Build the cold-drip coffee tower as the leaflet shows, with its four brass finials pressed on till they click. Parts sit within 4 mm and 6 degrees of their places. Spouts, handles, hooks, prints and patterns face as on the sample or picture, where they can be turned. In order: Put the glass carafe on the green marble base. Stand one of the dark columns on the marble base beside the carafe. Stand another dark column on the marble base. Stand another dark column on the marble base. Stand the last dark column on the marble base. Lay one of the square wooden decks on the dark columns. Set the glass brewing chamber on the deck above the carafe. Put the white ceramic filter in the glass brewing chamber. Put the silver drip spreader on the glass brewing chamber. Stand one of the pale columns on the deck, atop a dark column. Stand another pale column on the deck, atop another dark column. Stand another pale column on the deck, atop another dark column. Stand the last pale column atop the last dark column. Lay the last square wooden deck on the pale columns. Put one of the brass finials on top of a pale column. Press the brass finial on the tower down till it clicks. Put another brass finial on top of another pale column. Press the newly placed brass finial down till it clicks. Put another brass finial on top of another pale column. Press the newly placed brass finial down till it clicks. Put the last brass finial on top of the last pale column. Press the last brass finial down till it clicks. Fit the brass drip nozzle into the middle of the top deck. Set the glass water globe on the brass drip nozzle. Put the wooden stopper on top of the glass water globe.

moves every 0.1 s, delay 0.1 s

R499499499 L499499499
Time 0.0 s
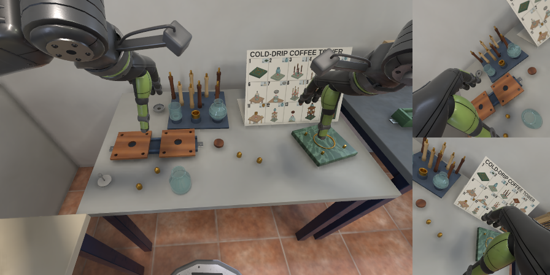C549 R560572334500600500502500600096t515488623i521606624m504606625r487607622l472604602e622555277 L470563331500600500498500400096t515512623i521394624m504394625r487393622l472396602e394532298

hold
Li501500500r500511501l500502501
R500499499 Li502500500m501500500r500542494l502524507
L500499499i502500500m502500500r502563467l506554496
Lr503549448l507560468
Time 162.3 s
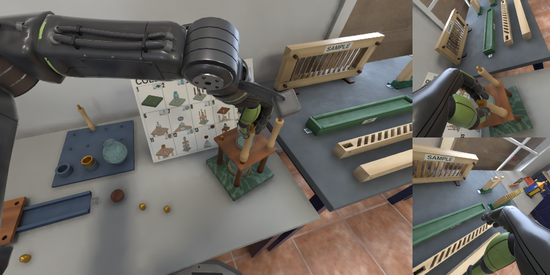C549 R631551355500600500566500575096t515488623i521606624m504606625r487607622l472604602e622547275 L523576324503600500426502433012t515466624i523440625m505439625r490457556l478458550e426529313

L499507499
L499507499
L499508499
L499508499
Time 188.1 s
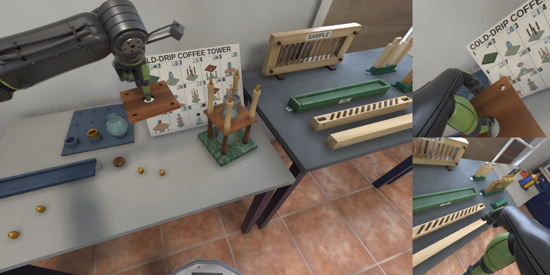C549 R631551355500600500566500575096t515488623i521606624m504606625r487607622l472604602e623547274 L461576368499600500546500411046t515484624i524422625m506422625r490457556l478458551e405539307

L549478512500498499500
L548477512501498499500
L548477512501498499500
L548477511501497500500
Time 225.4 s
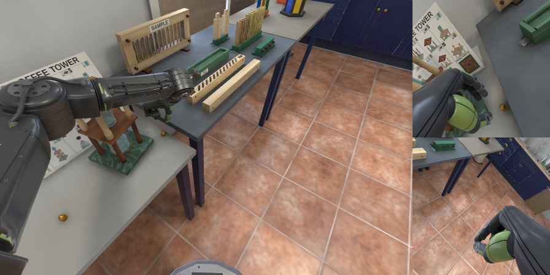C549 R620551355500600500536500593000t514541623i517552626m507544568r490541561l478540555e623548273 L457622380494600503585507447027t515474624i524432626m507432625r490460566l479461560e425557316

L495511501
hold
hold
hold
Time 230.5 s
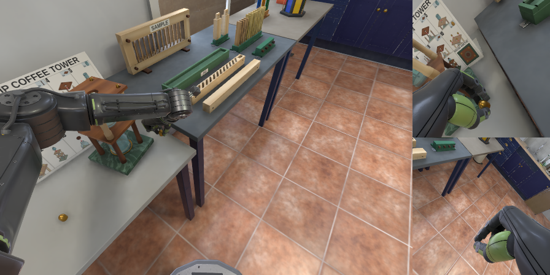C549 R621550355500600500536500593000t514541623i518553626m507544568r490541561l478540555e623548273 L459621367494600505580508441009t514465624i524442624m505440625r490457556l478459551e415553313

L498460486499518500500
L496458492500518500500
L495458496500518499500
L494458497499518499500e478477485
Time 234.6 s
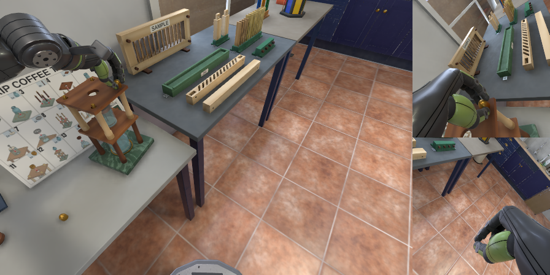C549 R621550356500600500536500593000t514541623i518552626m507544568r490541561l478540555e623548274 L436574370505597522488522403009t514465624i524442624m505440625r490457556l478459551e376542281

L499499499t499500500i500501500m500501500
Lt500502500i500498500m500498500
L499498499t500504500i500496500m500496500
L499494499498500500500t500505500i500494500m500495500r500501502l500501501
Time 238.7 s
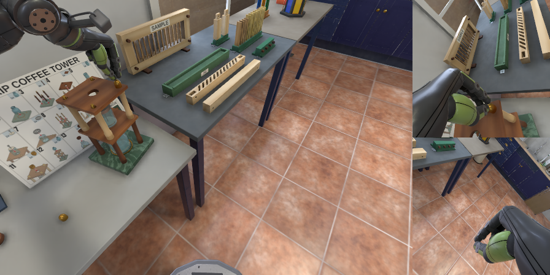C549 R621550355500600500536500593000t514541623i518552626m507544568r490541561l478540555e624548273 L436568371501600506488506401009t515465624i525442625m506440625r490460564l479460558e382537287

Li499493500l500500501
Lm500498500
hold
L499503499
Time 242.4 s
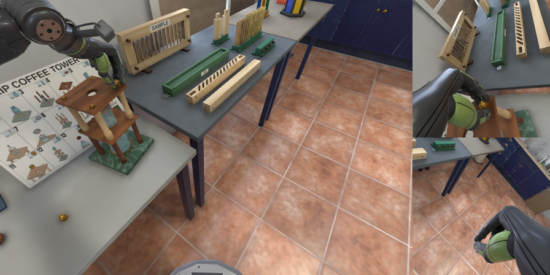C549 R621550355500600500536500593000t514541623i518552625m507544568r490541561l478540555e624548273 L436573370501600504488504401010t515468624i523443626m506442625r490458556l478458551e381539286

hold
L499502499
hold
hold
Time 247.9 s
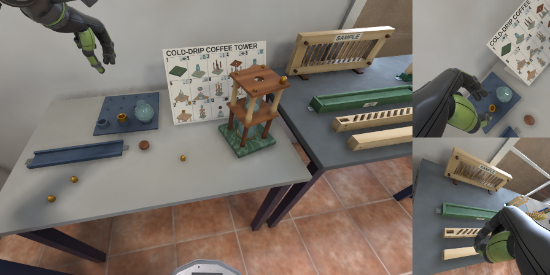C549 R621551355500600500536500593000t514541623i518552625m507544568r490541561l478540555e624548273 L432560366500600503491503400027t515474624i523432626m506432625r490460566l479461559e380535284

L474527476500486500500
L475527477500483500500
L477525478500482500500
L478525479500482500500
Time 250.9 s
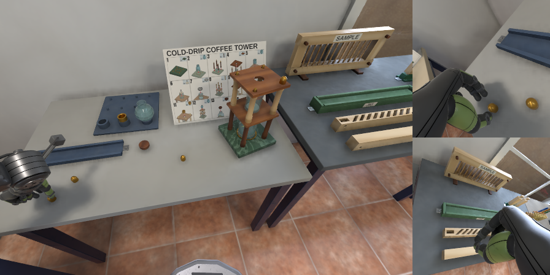C549 R621551356500600500536500593000t514541623i518552625m507544568r490541561l478540555e624549274 L377634315497600501599503483028t515474624i523432626m506432625r490460566l479461559e365555251

L501498500
hold
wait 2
L500504500
L500510500
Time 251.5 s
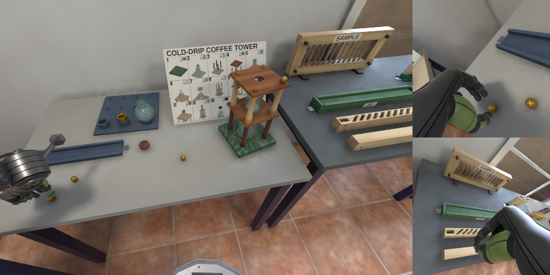C549 R621551356500600500536500593000t514541623i518552625m507544568r490541561l478540555e624549274 L377634315497600501599503483028t515474624i523432626m506432625r490460566l479461559e366555252

L500513500e501501509
L500514500e502500511
L500512500
L500509499
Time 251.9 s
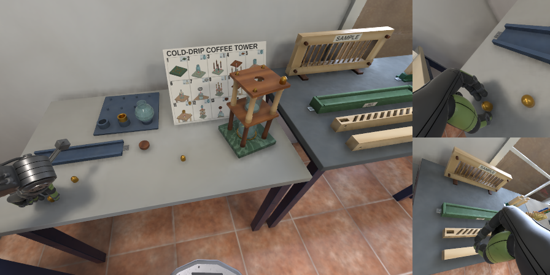C549 R621551356500600500536500593000t514541623i518552625m507544568r490541561l478540555e624549274 L377640315497600501599504483028t515474624i523432626m506432625r490460566l479461559e366555255

L500504499
hold
hold
Lt500490500i500511500m500511500
Lt501495499i500503499m500503499
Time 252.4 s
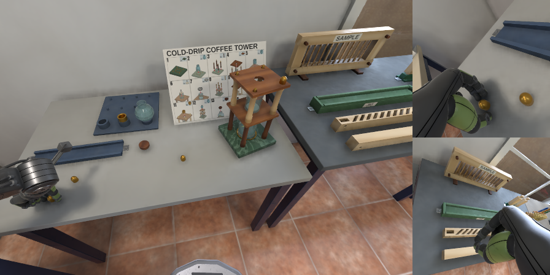C549 R621551356500600500536500593000t514541623i518552625m507544568r490541561l478540555e624549274 L377642315497600501599503483027t515474624i523432626m506432625r490460566l479461559e366556256

Lt501488497i499507498m500506498r500500498l500500498
Lt502482494i499509497m500508496r500500497
Lt502482495m499510497l501500497
Li499509497r500500497
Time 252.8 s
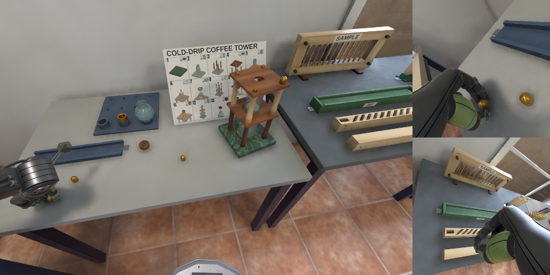C549 R621551356500600500536500593000t514541623i518552625m507544568r490541561l478540555e624549274 L377642315497600501599503483011t516465623i524439625m506439624r490460564l479461557e366556256

L500496499r500500497l501499498
L500489500r500500497l500500498
L500479500t501485494r500500497l500500498
L500471499
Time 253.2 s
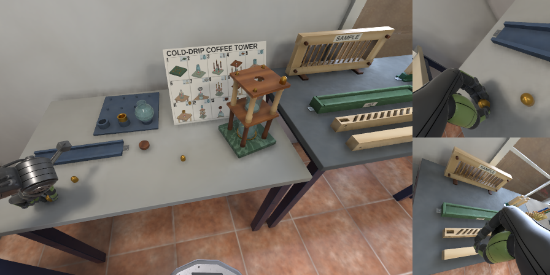C549 R621551356500600500536500593000t514541623i518552625m507544568r490541561l478540555e624549274 L377639315497600501599503483010t516464623i524440625m505439625r491460560l479460555e366555254

L500470499r500499497l500499498
L500476499
Rt501503499 L500484499
Lr499499499l500499499
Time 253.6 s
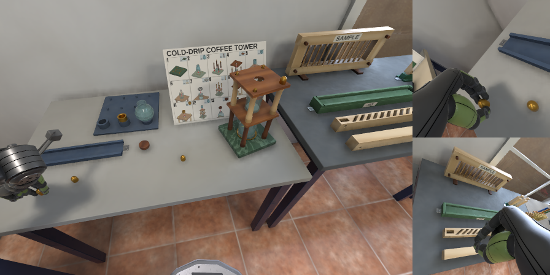C549 R621551356500600500536500593000t514541623i518552625m507544568r490541561l478540555e624549274 L377628315497600501599503484010t516464623i524440625m505439625r491459557l479460552e365553250

hold
hold
Lr500498499l500499499
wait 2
L500500500
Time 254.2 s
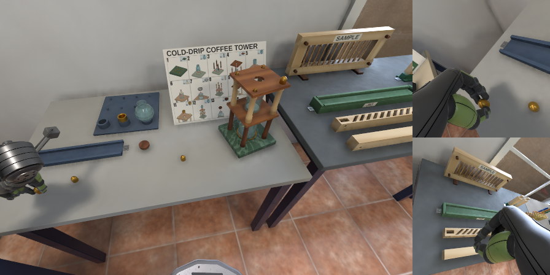C549 R621551356500600500536500593000t515541623i518552625m507544568r490541561l478540555e624549274 L377627315497600501599503483010t516464623i524440625m505439625r490457556l478458551e365553249

hold
hold
hold
B504500500
B515499499
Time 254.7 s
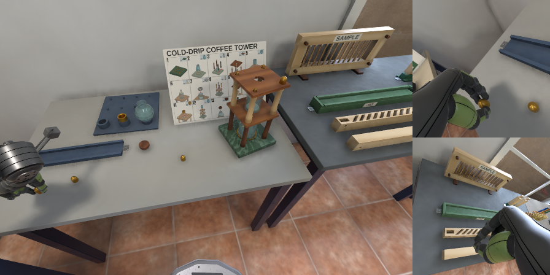C549 R621551356500600500536500593000t515541623i518552625m507544568r490541561l478540555e624549274 L377627316497600501599503483010t516464623i524440625m505439625r490457556l478458551e365553250

B529497498
B541495497
B545495497
B541496498
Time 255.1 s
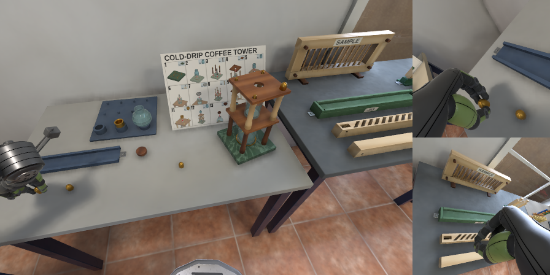C549 R621550356500600500536500593000t515541623i518552625m507544568r490541561l478540555e624549278 L377627316497600501599503483010t516464623i524440625m505439625r490457556l478458551e366554254

B529497499
L499497494t500485495i498509497m501509496 B513499499
hold
hold
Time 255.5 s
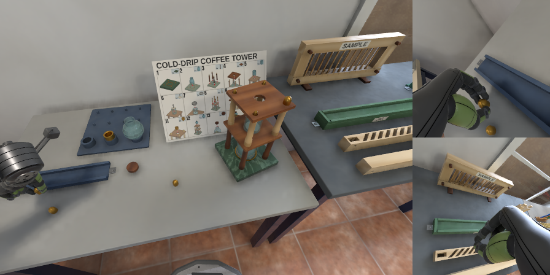C549 R621551354500600499536501593000t515541623i518552625m507544568r490541561l478540555e624548270 L377627314496600500599504483010t515465623i524440625m506439625r490457556l478458551e365553246

hold
hold
hold
hold
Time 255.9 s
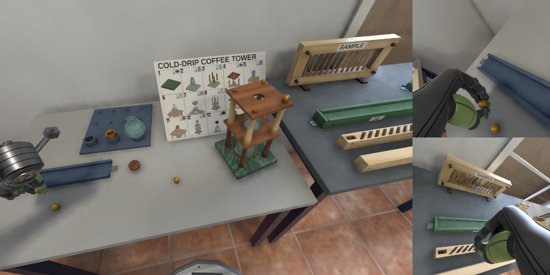C549 R621551356500600500536500593000t515541623i518552625m507544568r490541561l478540555e624549274 L377627316497600501599503483010t515465623i524441624m507439625r490457556l478458551e365553250

hold
hold
hold
L501490500
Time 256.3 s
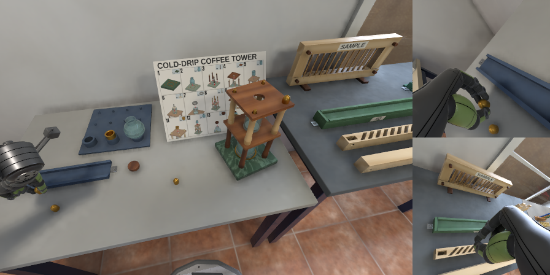C549 R621551356500600500536500593000t515541623i518552625m507544568r490541561l478540555e624549274 L377627315497600501599503483010t515465623i524441624m507439625r490457556l478458551e365553250

L505481502500501500500
L515472505500503500500
L527469509500505500500
L538471513500509500500
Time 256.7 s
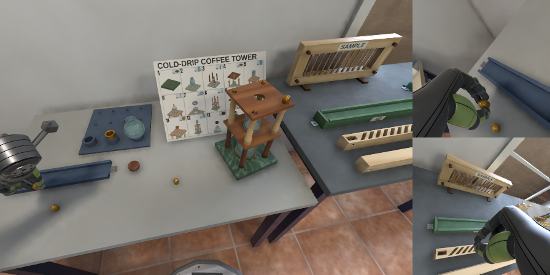C549 R621551356500600500536500593000t515541623i518552625m507544568r490541561l478540555e624549274 L382619317497600501598503481010t515465623i524441624m507439625r490457556l478458551e366553251

L544477516500512500500t502484494i498507498m499508496
L546481516500515500500
L546482516500518500500
L545482516500519500500e512492531
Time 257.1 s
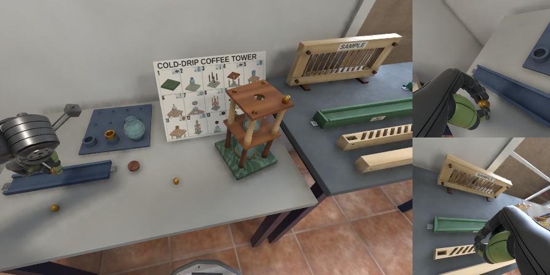C549 R621551356500600500536500593000t515541623i518552625m507544568r490541561l478540555e624549274 L400609324497600501593504462010t515465623i523440625m506439625r490457556l478458551e369551265

L545482515500519500500e512490531
L545483515500518499500e514491531
L544483515500518499500e516493530
L544482516500518500500e517490530
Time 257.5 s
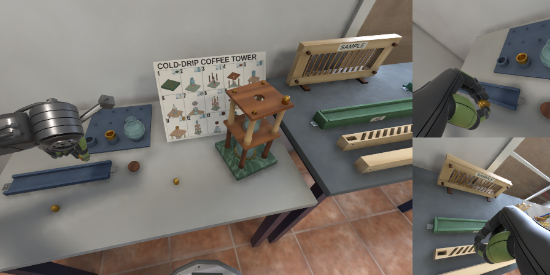C549 R621551356500600500536500593000t515541623i518552625m507544568r490541561l478540555e624549273 L420603331497600502579503438010t515465623i523440625m506439625r490457556l478458551e375548278

L544483515500519500500e520489529
L544482515501519500500
L544482516501518499500
L544483515500518499500
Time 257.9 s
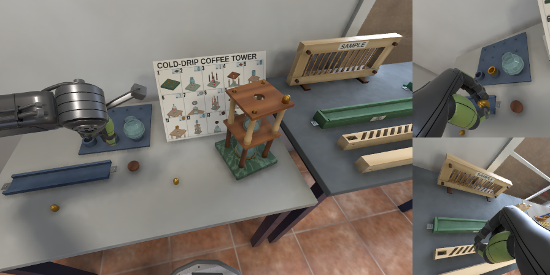C549 R621551355500600500536500593000t515541623i518552625m507544568r490541561l478540555e624548274 L439595338497600503559504419010t515465623i523440625m506439625r490457556l478458551e384543290

L544483515500519500500
L544482515500519500500e524487521
L544482516501518499500
L543482516501518499500
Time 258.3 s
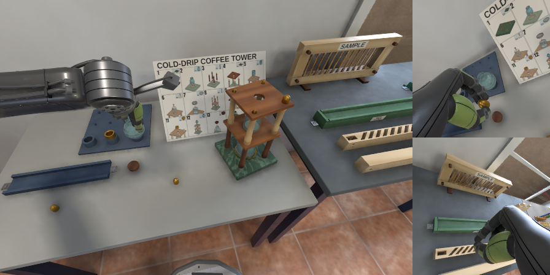C549 R621551355500600500536500593000t515541623i518552625m507544568r490541561l478540555e624548273 L458588345498600503534503406010t515465623i523440625m506439625r490457556l478458551e394538300

L543483515500519499500
L544482515500519499500
L544482515501518500500e528491515
L543482516501518500500e529491514
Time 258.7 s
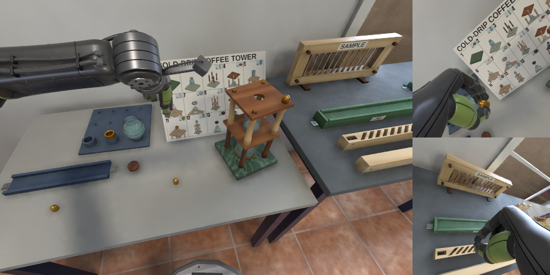C549 R621551355500600500536500593000t515541623i518552625m507544568r490541561l478540555e623549273 L478580351500600503507503400010t515465623i523440625m506439625r490457556l478458551e406535307

L543483516501518499500e528493512
L543482515500518499500t501485495i499509497
L543482515500519499500
L544482515501519499500
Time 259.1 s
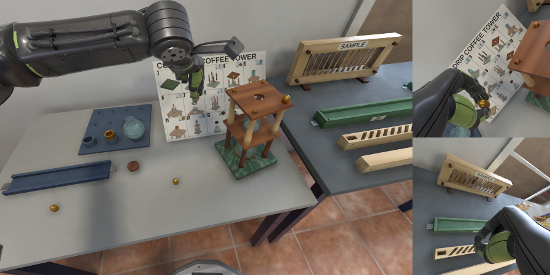C549 R621551355500600500536500593000t515541623i518552625m507544568r490541561l478540555e623548273 L494574358500600503484503401010t515465623i523440625m506439625r490457556l478458551e415533311

L543483515501518499500
L544482516501518500500
L544482516501518500500e542496506
L545482516501516499500e545495503
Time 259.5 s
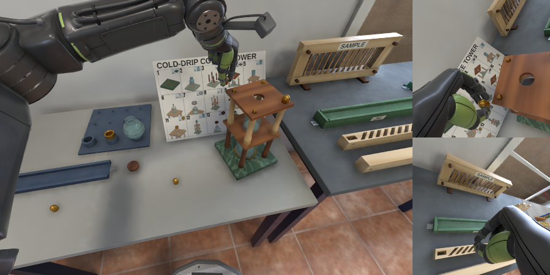C549 R620551355500600500536500593000t515541623i518552625m507544568r490541561l478540555e623548273 L516566365501600503454503411010t515465623i524441625m506439624r490457556l478458551e435532315

L545482516501514499500
L544491515500510499500e554498497
L539502514500507500500e551499493
L524511509e532505495
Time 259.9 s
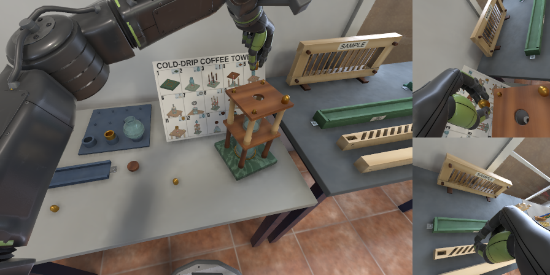C549 R620551355500600500536500593000t515541623i518552625m507544568r490541561l478540555e623548273 L534562372502600502440503420010t515465623i524441625m506439624r490457556l478458551e451531315

L509516503e512508499
L500512501501500499500
hold
hold
